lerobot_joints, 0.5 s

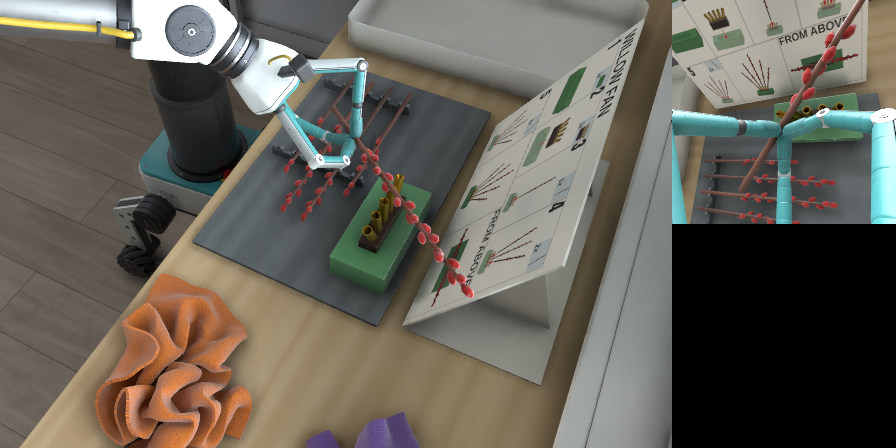R joints 70 86 -91 120 -126 32 4, 520 -311 175, 65 22 -73, -45 -66 -60, 2, tips 0 -10 165, 4 3 168, -5 3 167. Torso joints 412. Camera 710 -836 788, -24 53 -81, 92 38 -2
{"j1.pos": 69.8, "j2.pos": 85.8, "j3.pos": -90.8, "j4.pos": 119.5, "j5.pos": -125.6, "j6.pos": 32.1, "j7.pos": 3.5, "grip.pos": 1, "thumb_x.pos": 0.0, "thumb_y.pos": -10.3, "thumb_z.pos": 165.4, "index_x.pos": 3.9, "index_y.pos": 3.3, "index_z.pos": 167.9, "middle_x.pos": -5.3, "middle_y.pos": 3.5, "middle_z.pos": 167.3, "t1.pos": 412.1}

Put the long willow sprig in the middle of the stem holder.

{"j1.pos": 66.5, "j2.pos": 89.7, "j3.pos": -93.2, "j4.pos": 114.5, "j5.pos": -126.6, "j6.pos": 10.0, "j7.pos": -10.9, "grip.pos": 0, "thumb_x.pos": 0.0, "thumb_y.pos": -7.6, "thumb_z.pos": 164.6, "index_x.pos": -0.3, "index_y.pos": -0.4, "index_z.pos": 164.7, "middle_x.pos": -0.5, "middle_y.pos": 0.4, "middle_z.pos": 163.7, "t1.pos": 412.1}
